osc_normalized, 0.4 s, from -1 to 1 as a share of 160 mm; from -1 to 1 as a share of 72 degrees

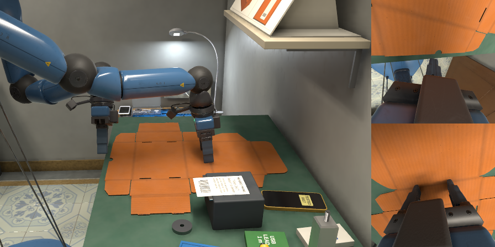R 697 -58 16, 13 0 -99, 1 -100 0, 70. L 393 -45 23, 1 -47 -88, 1 -88 47, 0. Base. Camera 562 -1061 542, 7 92 -40, 100 -7 1

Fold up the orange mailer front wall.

[0.000, 0.000, 0.000, 0.000, 0.000, 0.000, -0.49, 0.008, 0.002, -0.010, 0.000, 0.000, 0.000, 1.00, 0.000, 0.000, 0.000]
